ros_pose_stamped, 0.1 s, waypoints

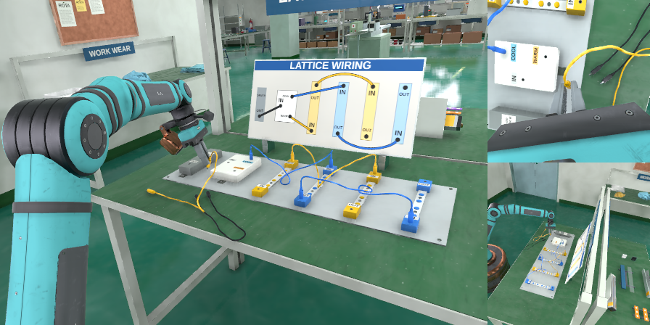R 887 120 87, 5 -32 -95, -99 -13 0, 10. Camera -28 -393 503, 85 36 -39, 35 -93 -9
pose: {position: {x: 0.8872, y: 0.1195, z: 0.0871}, orientation: {x: 0.742, y: -0.650, z: 0.124, w: 0.106}}
gripper: {position: 0.0102}

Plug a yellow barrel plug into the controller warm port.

pose: {position: {x: 0.9221, y: 0.0771, z: 0.0839}, orientation: {x: 0.746, y: -0.600, z: 0.224, w: 0.182}}
gripper: {position: 0.0000}
